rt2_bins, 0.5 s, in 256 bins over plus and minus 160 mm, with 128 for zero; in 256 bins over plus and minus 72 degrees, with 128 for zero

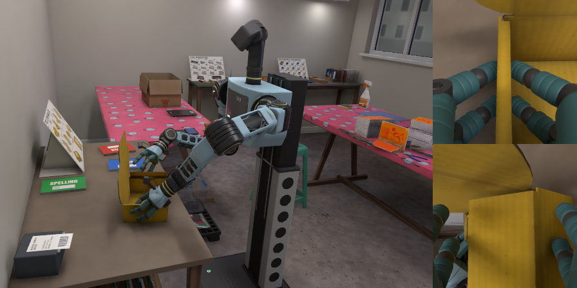R 491 -100 106, 68 57 -46, -13 -53 -84, 94, tips 18 -57 133, 19 53 135, -19 55 134, -19 -53 134. L 538 121 39, 74 -15 -66, -24 -97 -4, 3, tips 19 9 130, 19 -10 130, -19 -8 130, -19 10 130. Base. Camera 703 1252 729, -36 -87 -34, -93 36 6

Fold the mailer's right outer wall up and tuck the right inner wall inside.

0 128 129 122 118 131 128 44 128 129 128 128 127 127 128 127 128 128 129 128 128 128 128 128 128 128 255 128 128 128 128 128 128 128 128 128 128 128 128 128 128 128
